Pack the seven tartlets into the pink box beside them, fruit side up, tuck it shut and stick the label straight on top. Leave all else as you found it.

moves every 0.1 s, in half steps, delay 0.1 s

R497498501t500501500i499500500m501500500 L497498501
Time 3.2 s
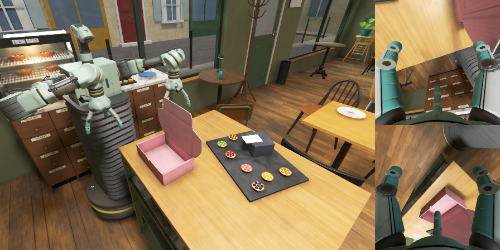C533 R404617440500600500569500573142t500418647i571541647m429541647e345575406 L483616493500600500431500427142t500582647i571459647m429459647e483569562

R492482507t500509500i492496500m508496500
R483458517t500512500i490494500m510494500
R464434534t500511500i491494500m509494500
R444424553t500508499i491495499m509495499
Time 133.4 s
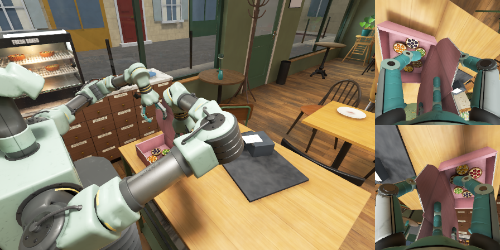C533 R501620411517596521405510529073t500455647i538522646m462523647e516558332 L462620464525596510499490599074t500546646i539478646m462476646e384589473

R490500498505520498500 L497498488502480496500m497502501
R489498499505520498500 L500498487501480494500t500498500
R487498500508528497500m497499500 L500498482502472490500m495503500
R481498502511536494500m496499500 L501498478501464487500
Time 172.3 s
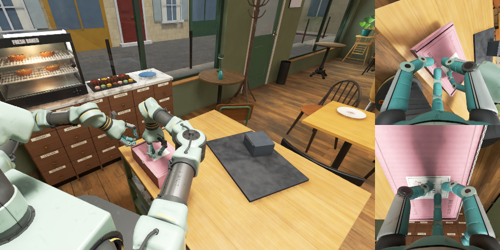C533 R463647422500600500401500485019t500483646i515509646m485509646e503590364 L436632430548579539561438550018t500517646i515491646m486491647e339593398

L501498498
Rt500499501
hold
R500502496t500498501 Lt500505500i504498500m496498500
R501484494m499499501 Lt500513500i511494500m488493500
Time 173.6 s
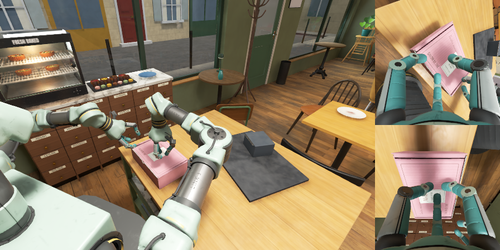C533 R474635408500600500401500484020t500482647i515509646m484508647e523583356 L437632430548579539561438550050t500533646i528483646m472483647e339593399

R541478446
R522486468m500501500
R509492485
hold
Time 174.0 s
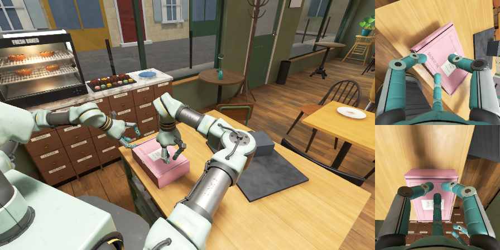C533 R483631397500600500401500484019t500482647i515509646m485508646e534581349 L436632430548579539561438550050t500533646i528483646m472483647e339593398

hold
hold
R502498496
hold
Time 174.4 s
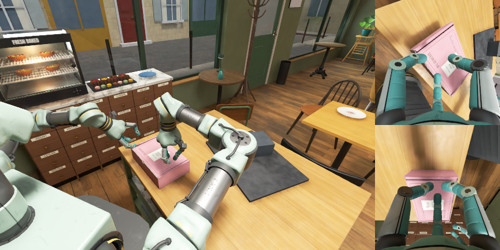C533 R483631397500600500401500484019t500482647i515509646m485509646e534581349 L436632430548579539561438550050t500533646i528483646m472483647e339593398

hold
hold
hold
hold
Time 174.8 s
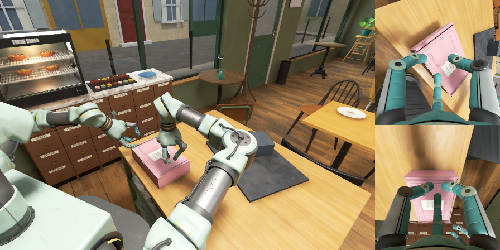C533 R483631397500600500401500484019t500482647i515509646m485509646e534581349 L436632430548579539561438550050t500533646i528483646m472483647e339593398

hold
hold
hold
hold
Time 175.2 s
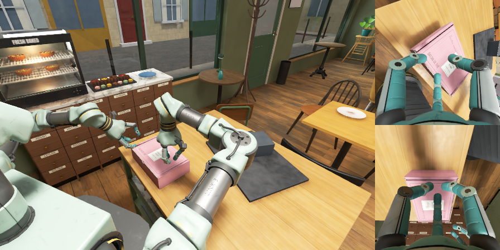C533 R483631397500600500401500484019t500482647i515509646m485509646e534581349 L436632430548579539561438550050t500533646i528483646m472483647e339593398

done
